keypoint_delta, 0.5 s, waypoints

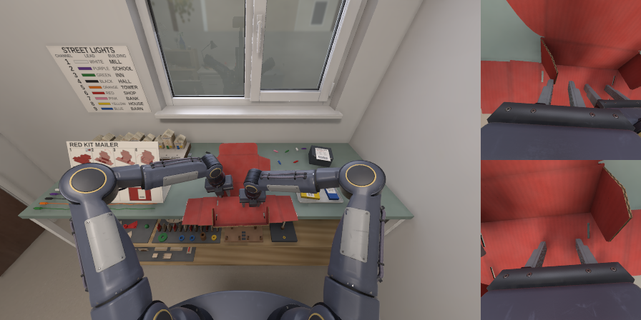R 50 656 449, -1 98 21, 100 0 4, 59. L -74 600 466, 14 97 20, 99 -15 4, 29. Base. Head 0 40. Camera 1413, 0 64 76, 100 0 0

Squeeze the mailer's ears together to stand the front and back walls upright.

R500510500496499500505499500 L480467566481513418459499418 B500500500
